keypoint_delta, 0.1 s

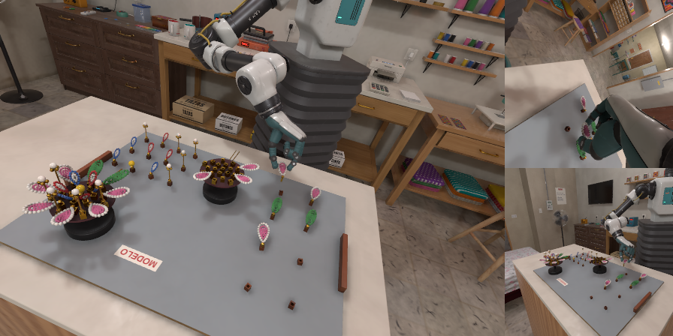R 144 377 528, 0 93 -36, 100 -1 -1, 13, tips 16 27 124, 16 64 125, 7 44 71, -10 40 63, -21 39 57. Base. Camera 475, 10 60 79, 99 -16 0

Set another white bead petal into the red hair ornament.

R463471478526501498501501505t500503499i500497500m500500501r500500501l500500500 B500500500
